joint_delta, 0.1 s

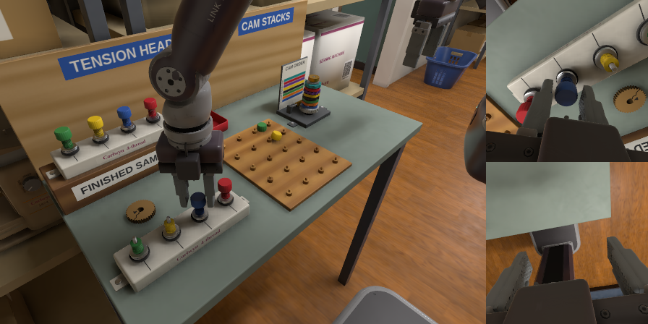R joints -6 4 23 125 0 27 6, 331 -159 212, 0 0 -100, 0 -100 0, 94. L joints 36 40 30 79 0 32 102, 412 443 84, -1 0 -100, 68 73 -1, 34. Torso joints 833. Base. Camera 87 637 454, 58 -53 -62, -67 -74 1

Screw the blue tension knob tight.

L501501500499504501786500 B500500500
